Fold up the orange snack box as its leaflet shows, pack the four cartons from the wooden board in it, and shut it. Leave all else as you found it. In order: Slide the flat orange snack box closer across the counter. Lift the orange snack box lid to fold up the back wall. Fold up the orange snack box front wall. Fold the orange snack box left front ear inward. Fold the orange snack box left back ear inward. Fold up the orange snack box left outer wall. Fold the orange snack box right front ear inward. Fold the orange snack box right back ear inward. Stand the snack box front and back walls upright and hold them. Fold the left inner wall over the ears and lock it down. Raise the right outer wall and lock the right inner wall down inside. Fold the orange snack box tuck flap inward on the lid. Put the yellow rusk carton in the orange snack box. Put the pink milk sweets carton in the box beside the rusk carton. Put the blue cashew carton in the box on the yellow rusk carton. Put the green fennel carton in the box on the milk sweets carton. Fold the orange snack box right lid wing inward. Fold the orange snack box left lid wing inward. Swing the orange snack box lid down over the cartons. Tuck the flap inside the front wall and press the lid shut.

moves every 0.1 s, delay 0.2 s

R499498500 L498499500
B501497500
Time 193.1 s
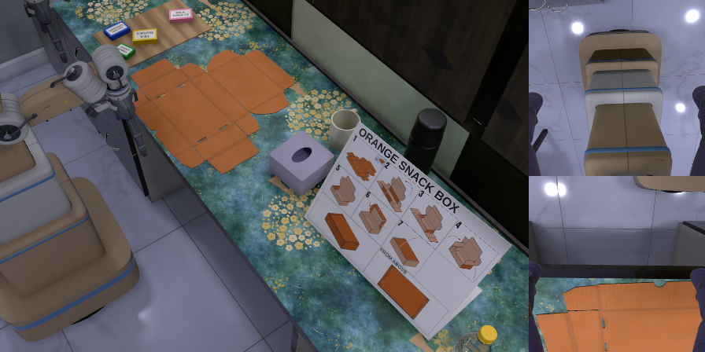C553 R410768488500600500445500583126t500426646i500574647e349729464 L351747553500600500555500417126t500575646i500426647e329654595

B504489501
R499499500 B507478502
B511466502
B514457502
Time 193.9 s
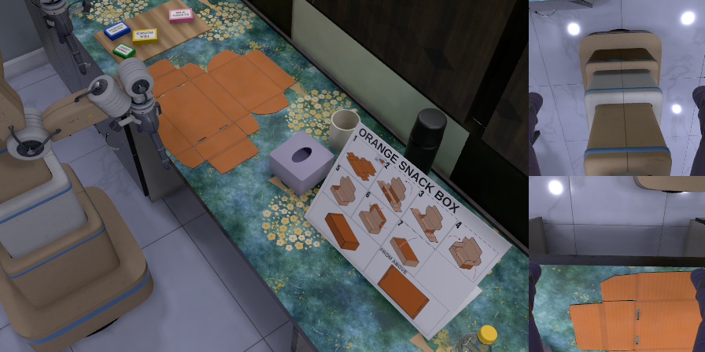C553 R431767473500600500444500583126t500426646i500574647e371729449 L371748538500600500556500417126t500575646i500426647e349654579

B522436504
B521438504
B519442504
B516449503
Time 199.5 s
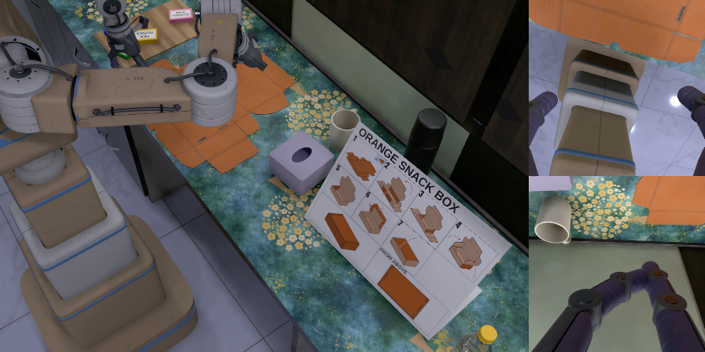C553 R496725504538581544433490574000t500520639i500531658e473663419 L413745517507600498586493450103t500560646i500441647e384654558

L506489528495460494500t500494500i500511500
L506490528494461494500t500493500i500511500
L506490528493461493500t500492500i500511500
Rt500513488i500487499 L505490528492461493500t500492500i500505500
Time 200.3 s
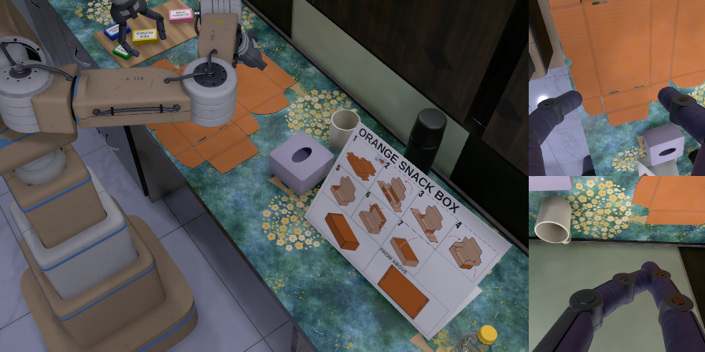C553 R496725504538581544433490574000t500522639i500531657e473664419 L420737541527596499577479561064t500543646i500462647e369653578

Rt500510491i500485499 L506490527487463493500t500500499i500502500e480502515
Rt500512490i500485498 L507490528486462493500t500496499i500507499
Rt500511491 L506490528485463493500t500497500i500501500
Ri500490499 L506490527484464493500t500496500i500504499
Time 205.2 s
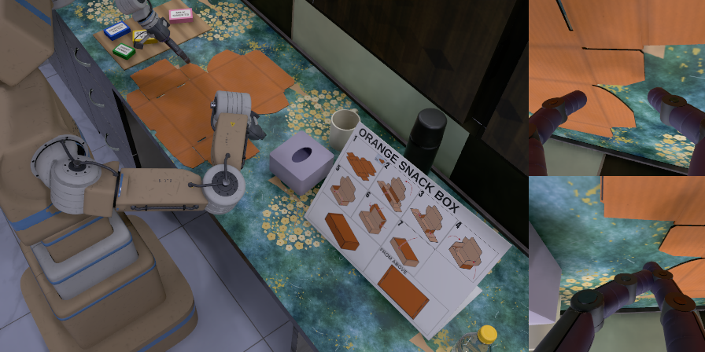C553 R496787504538581544433491574000t500524637i500532657e473738421 L433786584551586500452528583052t500535646i500466646e346733593

Rt500508493i500486498
R498501499t500509493 L499500499
R498502499i500486498 L499502499500499500500
R498504499t500511491e500498500 L498504500e500497501
R498505499t500507494e501496499 L498505500e499497501
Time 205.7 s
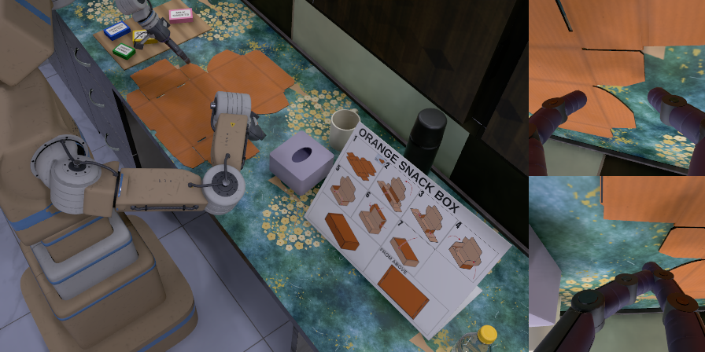C553 R496788504538581544433491574000t500524637i500532657e473738421 L433786584551586500452529583052t500535646i500466646e346733593

R497504499t500507493e501497499 L498504500e499499500
R497504499t500507493i500482498e500499500 L498505499
R498504499t500507493i500486500e500498501 L498505499
R498504500e501498500 L498505499
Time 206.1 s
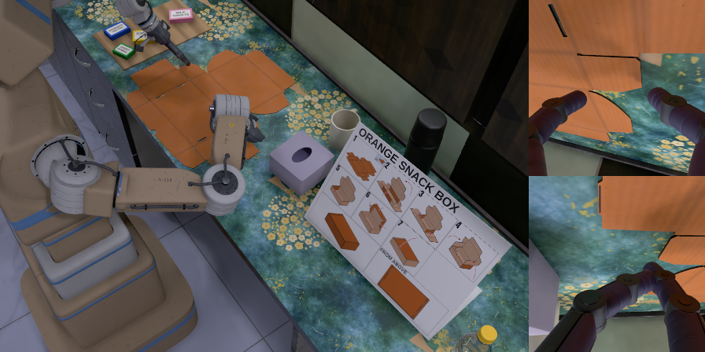C553 R495790504538581544433491574000t500525637i500532656e473737420 L432789584551586500451528583052t500535646i500466646e345733594

R498504499t500508492i500483498e500499500 L499504500
R498504499t500507494i500485498 L499503500
R499503499 L499503499
R499504499t500509493 L499504499
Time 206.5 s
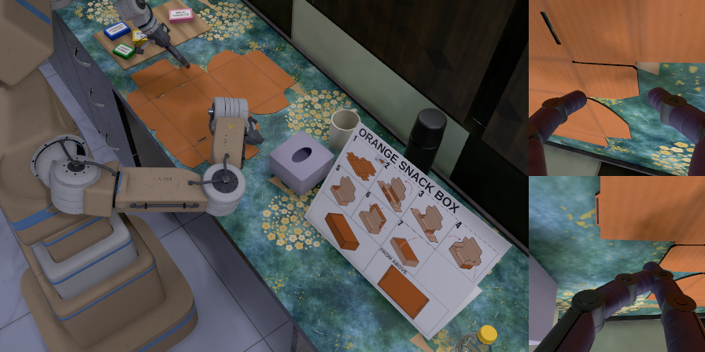C553 R494793504538581544433491574000t500524637i500531657e473736420 L432791584551586500451529583052t500535646i500466646e344734594

R499504499t500508493 L499504499
R499504499t500510490i500483498 L499504499
R499504499t500507493i500486500 L499503499
R499503499t500507493i500486499 L499503499
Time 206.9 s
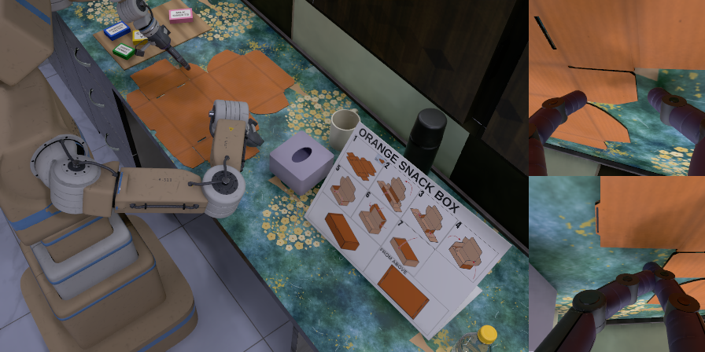C553 R494795504538581544433491574000t500525637i500532656e473738420 L432794584551586500451528583052t500535646i500466646e344736593

R499498499t500508493i500482498 L499498499
Rt500507494i500481497
Rt500508494i500483498 L500498499t500501501
Rt500507494i500483498
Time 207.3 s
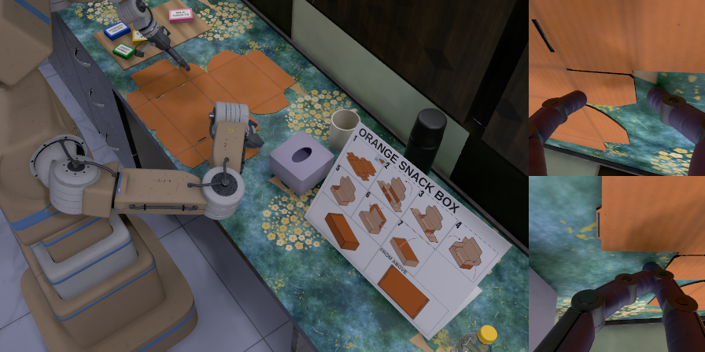C553 R495795504538581544433490574000t500524637i500531657e473738419 L432794584551586500451528583052t500535646i500466646e344736593

Ri500487499
Rt500509492
R496499502i500484499 L500500495
R490500505t500511490 L501502488
R487501505t500507493i500486499 L500503485
R489501501i500485499 L497503488
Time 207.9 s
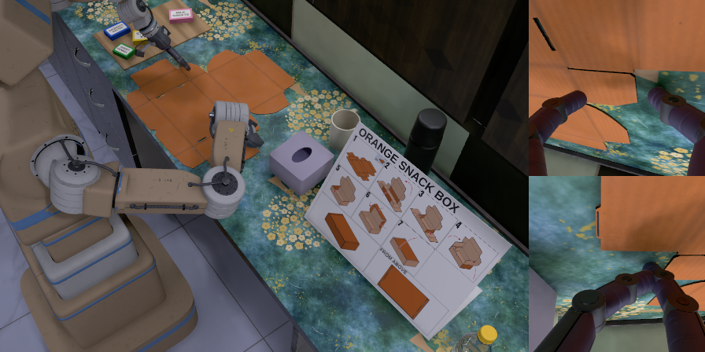C553 R494795505538581544433491574000t500525637i500532657e473738420 L432794584551586500451528583053t500535646i500466646e344736593

R490501494t500508493 L494503488t500501500
R488501485499501500500i500481497 L492503484499501500500
R485500477499502500500t500508494i500479497e503494488 L490503479499502500500
R483500471499502500500i500478497e505485484 L489502476499503501500
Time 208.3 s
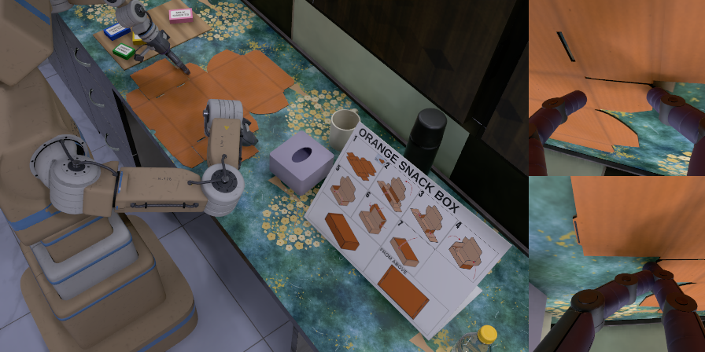C553 R490795505538581545434490574000t500524637i500532657e472739421 L432794579551586501451528583051t500534646i500466646e345736593

R483500470499502500500t500511490i500480497e505483484 L489502476499503501500
R485500473499503500500t500508493i500486499e503485488 L490502477499503500500t500502500e500497501
R490500478t500508492i500487499e502486490 L490502485t500503500e497494503
R496500481e502487488 L488502496
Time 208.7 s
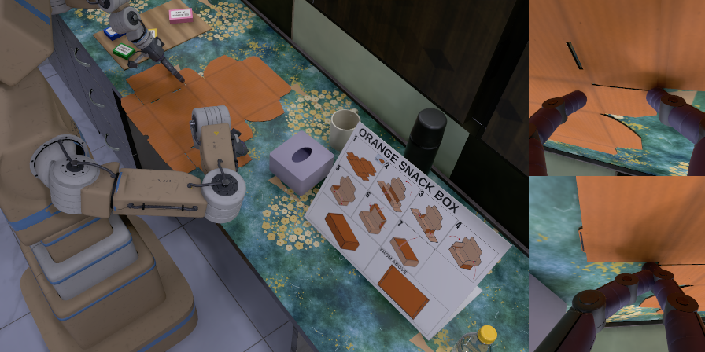C553 R483795495539581544436490576000t500524637i500531657e474734415 L428794571551586500454528585051t500534646i500466646e345737593

R500500484t500507493i500483498e501490488 L487502503t500503501
R500500488i500483499 L488502504
R499500492t500508493i500478497 L491501502
L494501501t500506501
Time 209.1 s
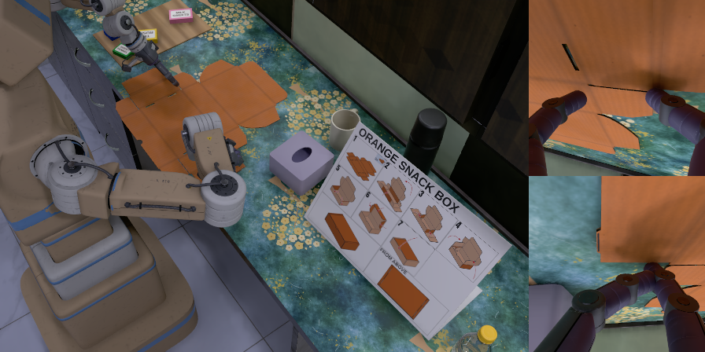C553 R481796487540581543437490577000t500525637i500533657e475729409 L424794568552586498456528585050t500533645i500466646e342736594

Rt500507494i500474495 Lt500507501
Rt500508494
Rt500509493i500475496 L498502500t500508502
R492493502500500501500t500508493i500481497e501490508 L499495501499500500500
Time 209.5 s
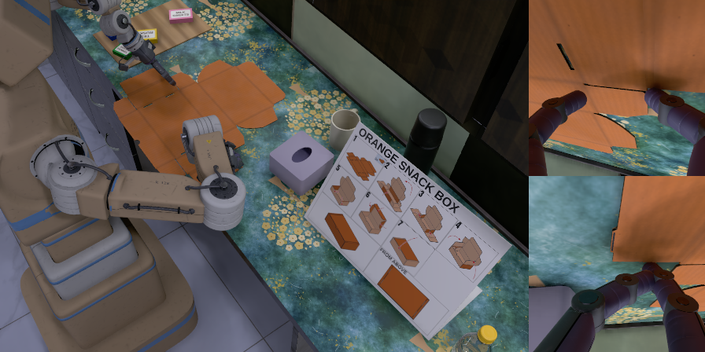C553 R481795485540581543437490577000t500524637i500531656e475729408 L422794568552586498456528585050t500533645i500466646e340736595

R478481507500499503500t500508492i500487500e502472520 L500484503497499498500t500508502
R465473511500498506500t500507493i500488500e502458527 L503476506494499495500
R458476510500498510500t500508492i500486500e497456524 L505474509491498492500t500497499
R454484507501497513500t500509492i500486499e497467517 L508478512489497489500t500495499
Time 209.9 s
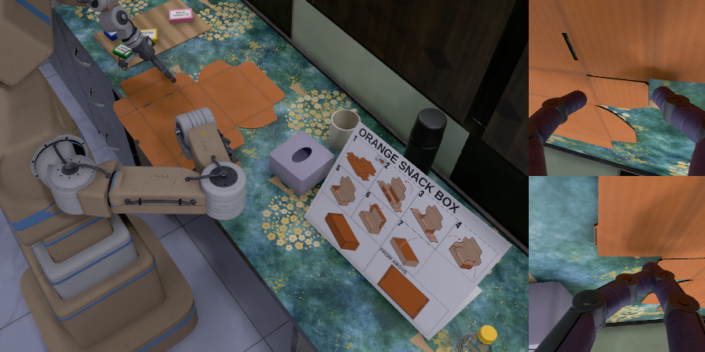C553 R476791487537582544437488576000t500525637i500532657e475723411 L423790569553585496456531584057t500540647i500466646e339734595

R452490506501496515500t500507494e497482510 L509483512488497488500
R450494505502495516500t500508493i500486499 L510487513488497487500
R451498504502495517500i500486498 L509491513488498487500
R451501504502495517500 L510492513488497487500
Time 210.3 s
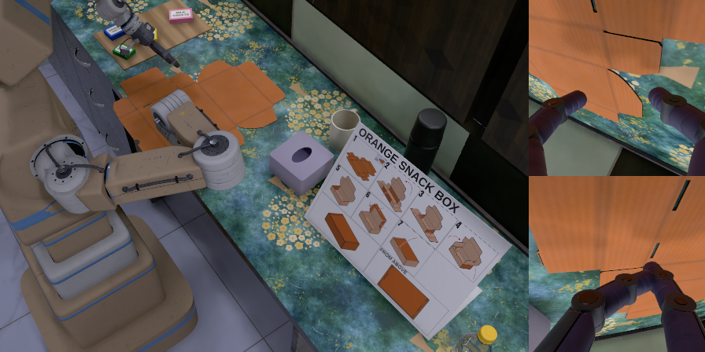C553 R454786491517587546437474573000t500524637i500532657e474709419 L427782574567573484460553574053t500536646i500466647e328736597

R450504503502496517500t500507494i500485498e502519504 L510494513487497487500e491508498
R451510502503496516500t500508493i500484497 L510495512487497487500e488512496
R455516501503496514500t500509493i500487498 L509496512488497487500
R461521499503496511500i500483497 L509498512488497487500
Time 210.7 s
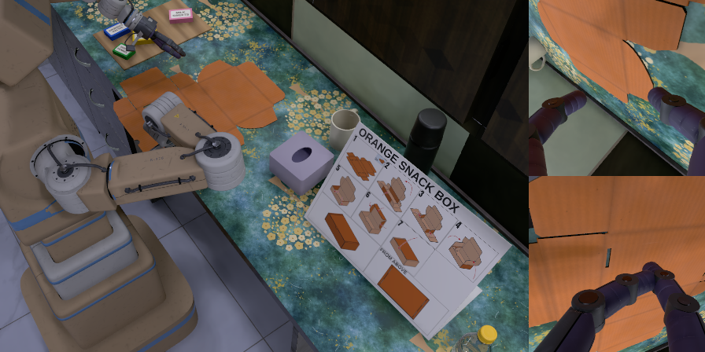C553 R433788492494587549441457568000t500525637i500531656e475716421 L432779580579556475468572561053t500535646i500466647e321740596

R471522497504497508500t500510491i500487499 L510498512488497487500
R483519497t500506494i500487500 L510498511488497487500
R493516498i500486500 L510499511488497487500
R499513500t500507494 L510499512488497487500
